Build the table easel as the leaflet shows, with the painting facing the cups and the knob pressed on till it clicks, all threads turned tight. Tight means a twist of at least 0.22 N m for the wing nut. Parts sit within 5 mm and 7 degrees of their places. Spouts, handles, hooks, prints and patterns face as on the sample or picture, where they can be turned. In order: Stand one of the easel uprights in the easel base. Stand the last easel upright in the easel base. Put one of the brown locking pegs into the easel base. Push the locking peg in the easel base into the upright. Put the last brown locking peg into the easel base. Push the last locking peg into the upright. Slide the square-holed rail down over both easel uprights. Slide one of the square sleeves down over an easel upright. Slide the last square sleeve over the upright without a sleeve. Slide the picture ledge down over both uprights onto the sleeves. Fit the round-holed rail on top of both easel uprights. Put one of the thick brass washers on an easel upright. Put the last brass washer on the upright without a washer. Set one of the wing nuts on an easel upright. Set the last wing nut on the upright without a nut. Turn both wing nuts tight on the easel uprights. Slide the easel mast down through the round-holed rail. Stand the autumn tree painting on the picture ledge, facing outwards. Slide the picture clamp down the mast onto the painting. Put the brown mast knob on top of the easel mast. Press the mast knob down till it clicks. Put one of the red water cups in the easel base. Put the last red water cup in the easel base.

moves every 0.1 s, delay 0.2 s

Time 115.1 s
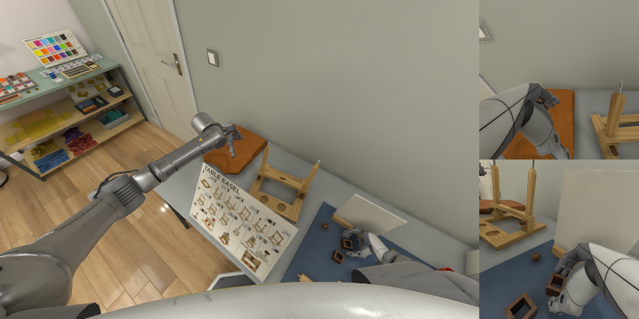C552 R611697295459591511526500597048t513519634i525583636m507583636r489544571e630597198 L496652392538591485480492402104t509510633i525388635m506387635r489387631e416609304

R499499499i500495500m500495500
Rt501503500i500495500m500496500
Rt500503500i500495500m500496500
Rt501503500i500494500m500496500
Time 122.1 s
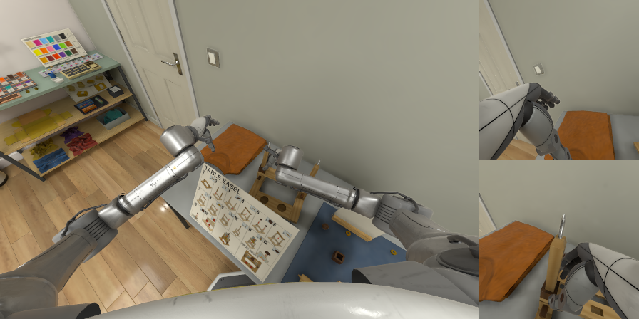C552 R534670379456590506547517586041t514521634i526578636m507579635r489546562e607616292 L471627384535587535502536407104t509510633i525388635m506387635r489387631e400621282

R514453466506497496500m500507500e529482485 L473477482517493499500
R506455462506494496500r500500503e525483486 L485489489512495500500
R497456467505487497500e522478493 L494497495
R489458476504481499500r500500501e521472501 L498500499502499500500
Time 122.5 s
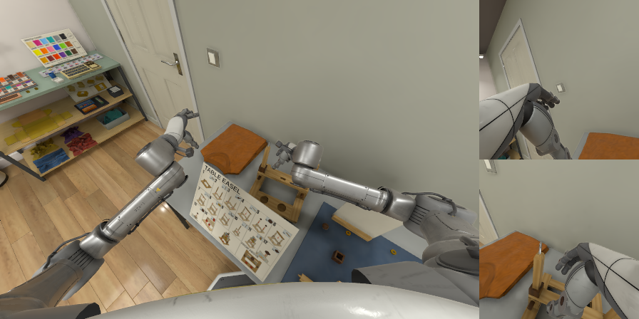C552 R542650368460591511545509589063t512511634i525590636m507590635r489543570e621607288 L457615378531574560513559420104t509510633i525388635m506387635r489387631e394628265

R487467488504478500500
R490478496504479501500
R495487499502487501500
hold
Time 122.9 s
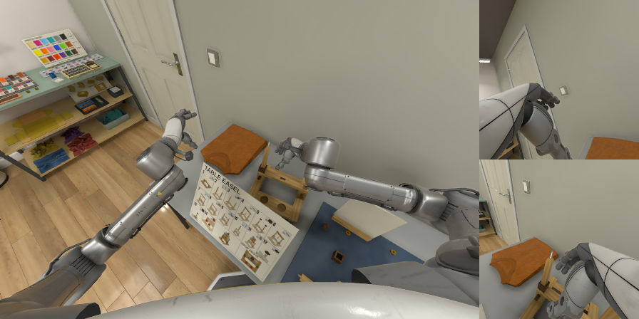C552 R538635360459591507521501598065t512510634i525591636m507591635r489543571e629598286 L456615377530572563514562423104t509510633i525388635m506387635r489387631e396630261

R499498498 L500499498
hold
hold
hold
B500502497
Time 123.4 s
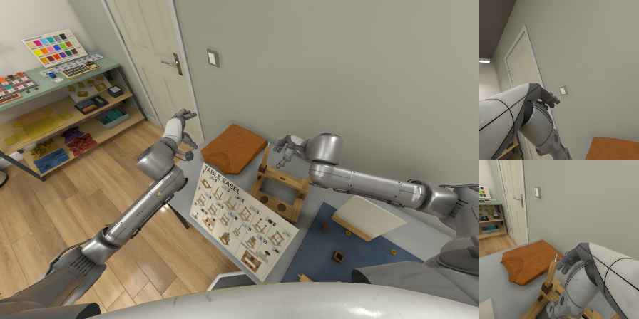C552 R537633360458591505513501599065t512510634i525591636m507591635r489543571e632594286 L456615377530572563513562423104t509510633i525388635m506387635r489387631e396630261

B501507487
B503514472
B505521458
B506527446
B507532436
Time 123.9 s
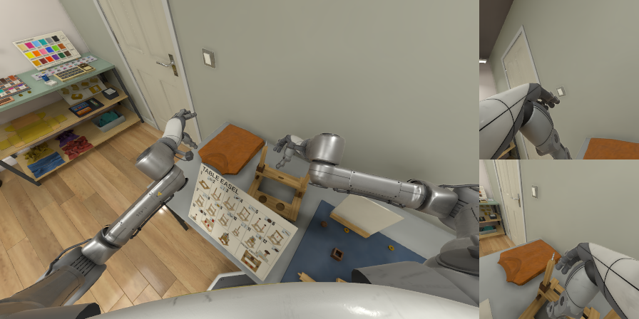C552 R537633360458591505513501599065t512510634i525591636m507591635r489543571e631594286 L456614377530572563513562423104t509510633i525388635m506387635r489387631e395630261

B509535429
B509536426
B509536426
B509535428
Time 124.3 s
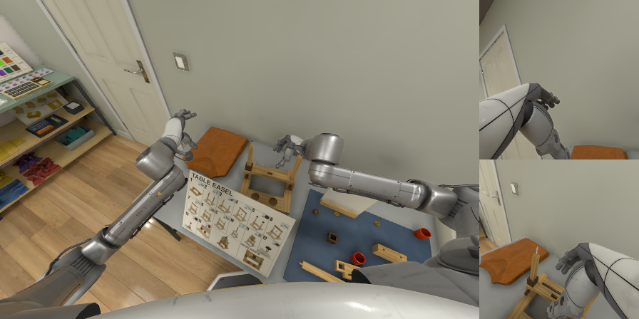C552 R537633360458591505513501599065t512510634i525591636m507591635r489543571e631594286 L456614377530572563513562423104t509510633i525388635m506387635r489387631e395630262

B508532434
B506528444
B505522455
B503515468
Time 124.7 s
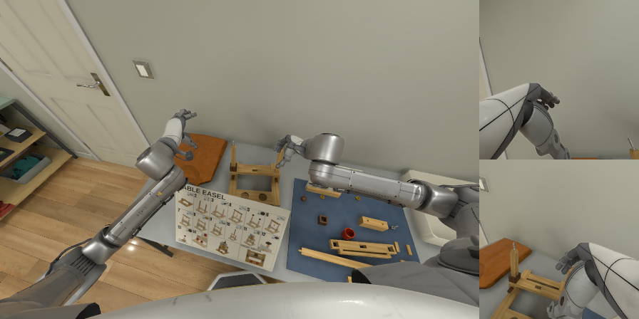C552 R537633360458591505513501599065t512510634i525591636m507591635r489543571e632594284 L456615377530572563514562423104t509510633i525388635m506387635r489387631e396630263

B501508483
hold
hold
hold
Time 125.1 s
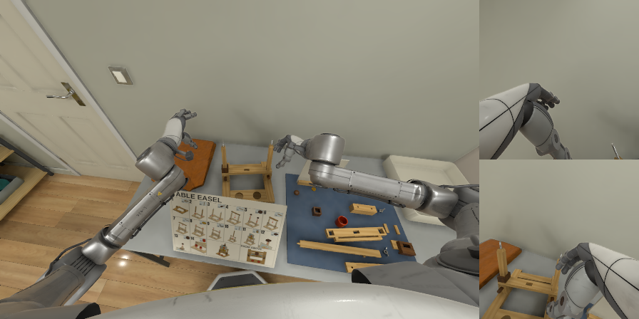C552 R537633359458591505513501599065t512510634i525591636m507591635r489543571e632594286 L456615377530572563514562423104t509510633i525388635m506387635r489387631e396630261

hold
hold
R505503496
R514509491
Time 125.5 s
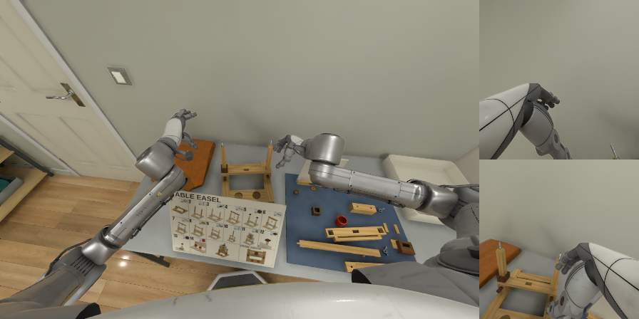C552 R537633360458591505513501599065t512510634i525591636m507591635r489543571e631594286 L456615377530572563513562423104t509510633i525388635m506387635r489387631e396630261

R527518484
R537526479
R544531477
R546534475e521487455
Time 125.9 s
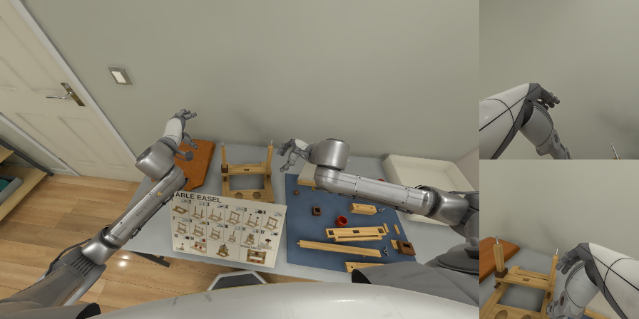C552 R545639355458591505513501599065t512510634i525591636m507591635r489543571e638592274 L456615377530572563513562423104t509510633i525388635m506387635r489387631e396630261

R545535475e517488458
R545536476e512492459
R544537476e508496461
R543538476e504500463
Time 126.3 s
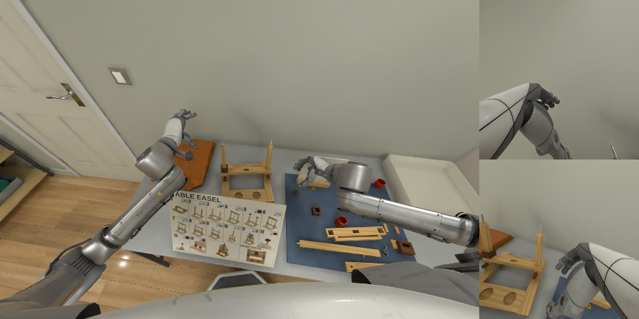C552 R562652347458591505513501599065t512510634i525591636m507591635r489543571e644588260 L456614377530572563513562423104t509510633i525388635m506387635r489387631e395630262

R542539476501500500500e500505466
R541541477e497510468
R535543479e493517472
R529542482e489521478
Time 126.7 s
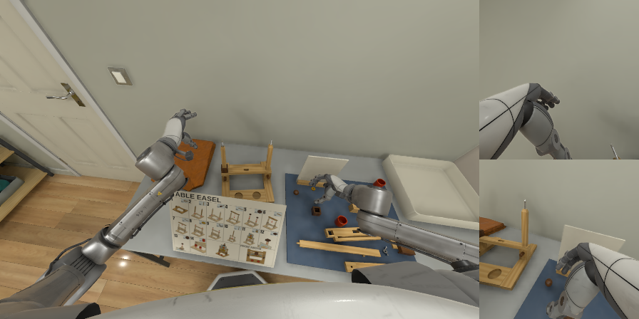C552 R581668337458591505513500599065t512510634i525591636m507591635r489543571e646587244 L456615377530572563513562423104t509510633i525388635m506387635r489387631e395630262

R517533488e489520486
R507523494500500499500e491517494
R500511498
hold
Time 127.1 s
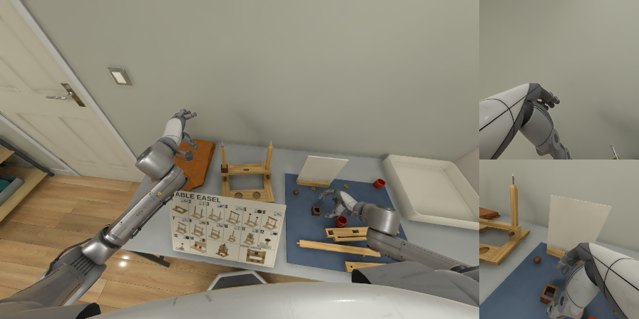C552 R593685330458590505513500599065t512510634i525591636m507591635r489543571e642594234 L456615377530572563513562423104t509510633i525388635m506387635r489387631e395630262

R499499499
hold
hold
hold
R497504501t501504500i500497500m500496500
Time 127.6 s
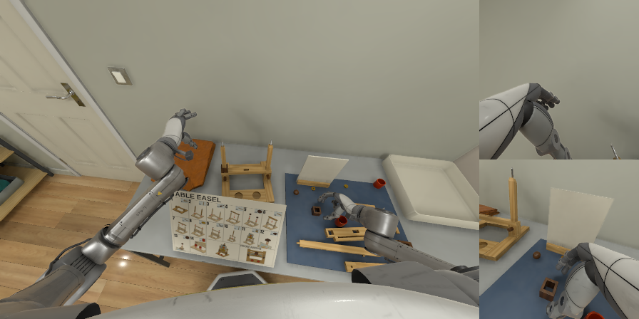C552 R593688330458591505513500599065t512510634i525591636m507591635r489543571e641597234 L456614377530572563513562423104t509510633i525388635m506387635r489387631e395630262

R494511502t501505500i500496500m500495500
R491516503t501505500i500496500m500495500
R490518502t501504500i500496500m500495500
R493514501t501504500i500495500m500495500
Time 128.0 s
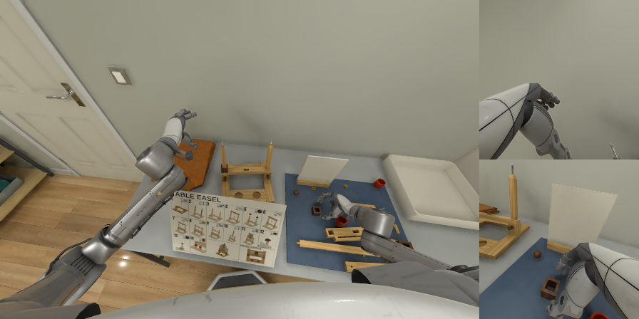C552 R592691330458591505513500599057t513514634i525588636m507587635r489543571e640599234 L456614377530572563513562423104t509510633i525388635m506387635r489387631e395630262

R495508500t501504500i500495500m500495500
R498503499t501504500i500494500m500495500
Rt501504500i500494500m500495500
Rt501504500i500494500m500495500
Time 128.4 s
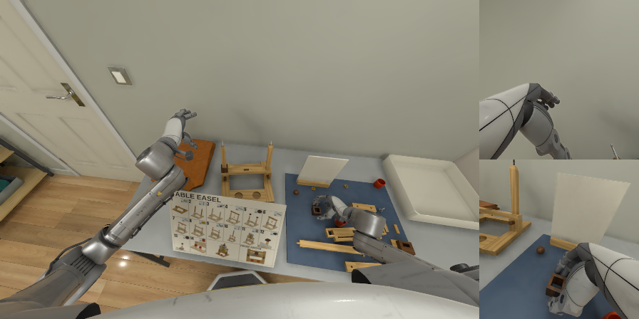C552 R589697331458591505512500599045t513519634i525581636m507580635r489543571e636605235 L456614377530572563513562423104t509510633i525388635m506387635r489387631e395630262

Ri500494500m500495500
Rt501504500i500494500m500495500
Ri500494500m500495500
Rt501504501i500494500m500495500
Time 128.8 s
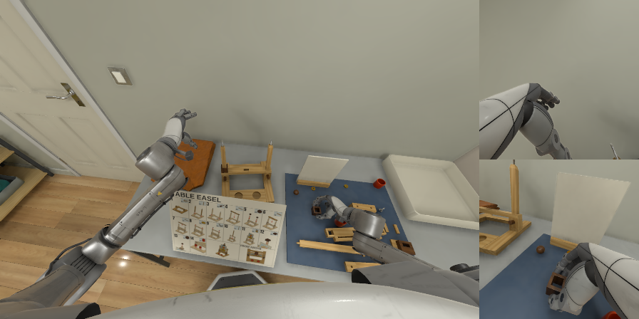C552 R590697331458591505513500599034t514523634i525574636m506574635r489543571e636605235 L456614377530572563513562423104t509510633i525388635m506387635r489387631e395630262

Rt500501500i500498499m500499499
Rt501511498i500495498m500496498r500500499
Rt502522494i499490497m500491496r500500497
Rt503529491i498486496m500487495
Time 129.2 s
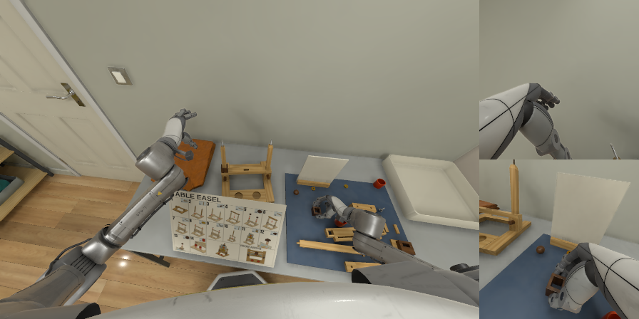C552 R590697331458591505513500599031t514524634i526571635m507571635r489543571e636605235 L456614377530572563513562423104t509510633i525388635m506387635r489387631e395630262

Rt503528491r500500497
R499494500t503528491i498484495m499485495r500500497
R498486500t503528491r500500497
R494473503499499500500t503528491r500500497
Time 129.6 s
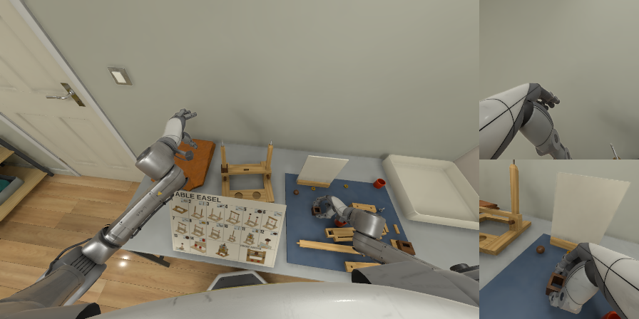C552 R590697331458591505513500599028t515527634i526571636m507571635r489543567e636605235 L456614377530572563513562423104t509510633i525388635m506387635r489387631e395630262

R486460508497498500500t503528491r500501497
R479451514496497499500t503528491r500501497
R474447519497498499500t503529491r500501497e518460542
R470447522497498500500t503529491r500501498
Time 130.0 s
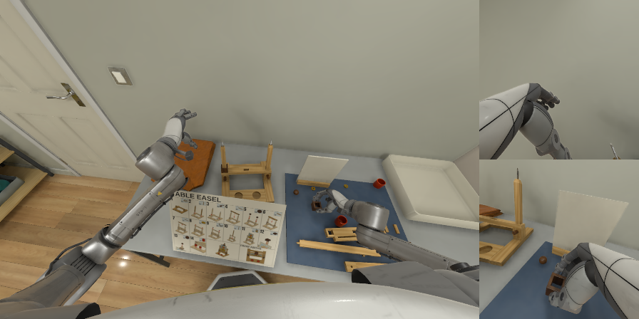C552 R586684334458591502511503599028t515526634i526570635m507571636r489544563e641597239 L456614377530572563513562423104t509510633i525388635m506387635r489387631e395630262

R468449525497498500500t503529491
R468452528497498500500t503529491r500502499
R468454531498498500500t503529491
R466455533498498500500t503529491
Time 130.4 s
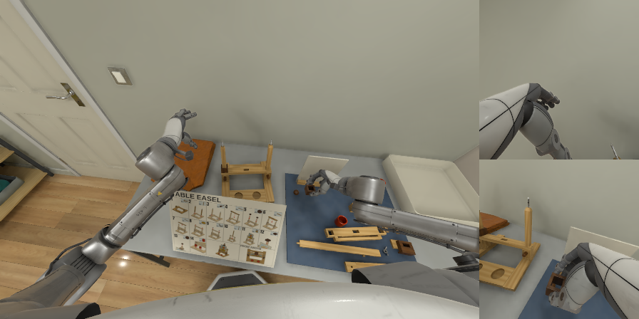C552 R572661345459591497508507599028t515526634i526570635m507571636r489546561e647580261 L456614377530572563513562423104t509510633i525388635m506387635r489387631e395630262

R465458535498498500500t503529491
R465461537498497500500t503529491m499486494
R466464540498497500500t503529491
R465466543498498500500t503529491
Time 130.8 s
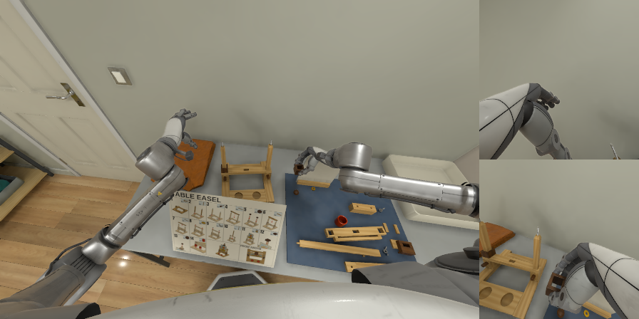C552 R560645358459591493506510599028t515526634i526570635m507571636r489547560e644576275 L456614377530572563513562423104t509510633i525388635m506387635r489387631e395630261

R465470544497498501500t503529491e472494550
R465475545497497501500t503529491e469493549
R467480546498497501500t503529491
R473488538498497501500t503529491
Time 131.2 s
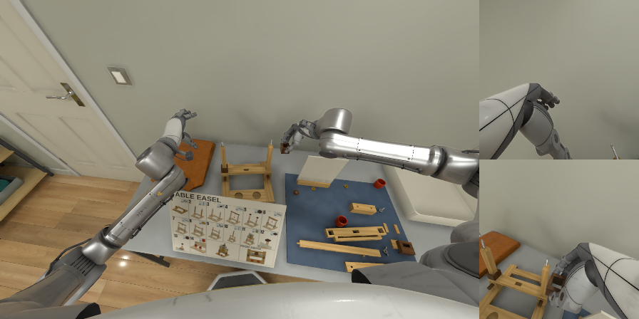C552 R544632379459590487501515599028t515526634i526570635m507571635r489547560e631573301 L456615377530572563513562423104t509510633i525388635m506387635r489387631e396630261

R482496526498497500500t503529491
R491501513499498500500t503529491
R497501504t503529491
Rt503529491
